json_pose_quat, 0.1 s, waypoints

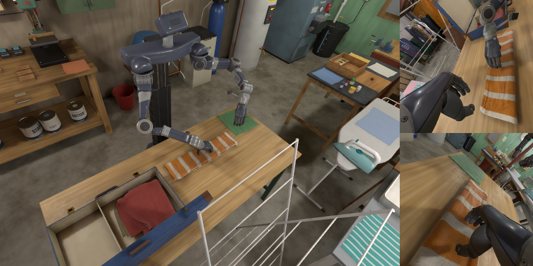R 477 -4 35, -1 0 -100, 0 100 0, 60, tips 15 9 124, 21 84 126, 4 84 125, -13 84 122, -27 87 109. L 503 245 222, 0 0 -100, -64 77 0, 29, tips 15 -24 124, 21 -69 126, 4 -69 126, -13 -70 122, -28 -71 110. Base. Camera 1129 -682 1235, -49 47 -73, 62 78 9
{"right": {"position": [0.477, -0.004, 0.035], "rotation": [0.003, -0.002, -1.000, 0.000], "gripper": 0.060, "thumb": [0.015, 0.009, 0.124], "index": [0.021, 0.084, 0.126], "middle": [0.004, 0.084, 0.125], "ring": [-0.013, 0.084, 0.122], "little": [-0.027, 0.087, 0.109]}, "left": {"position": [0.503, 0.245, 0.222], "rotation": [0.001, -0.340, 0.940, -0.001], "gripper": 0.029, "thumb": [0.015, -0.024, 0.124], "index": [0.021, -0.069, 0.126], "middle": [0.004, -0.069, 0.126], "ring": [-0.013, -0.070, 0.122], "little": [-0.028, -0.071, 0.110]}, "base": [0.000, 0.000, 0.000]}

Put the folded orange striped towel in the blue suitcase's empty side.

{"right": {"position": [0.477, -0.004, 0.030], "rotation": [0.003, -0.005, -1.000, 0.000]}, "left": {"position": [0.503, 0.245, 0.221], "rotation": [0.001, -0.343, 0.939, -0.001], "thumb": [0.015, -0.025, 0.125], "index": [0.021, -0.068, 0.125], "ring": [-0.013, -0.069, 0.122]}, "base": [0.000, -0.001, 0.000]}
